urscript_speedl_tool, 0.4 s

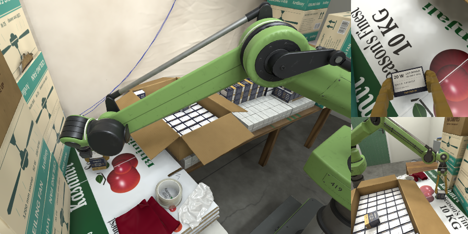R -304 632 580, -8 90 43, 99 1 16, 56. Camera 1359, 1 59 81, 100 -1 0

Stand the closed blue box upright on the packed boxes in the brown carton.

speedl(in_tool([0.006, 0.001, -0.013, 0.00, 0.00, 0.00]), a=5)
rq_move(117)
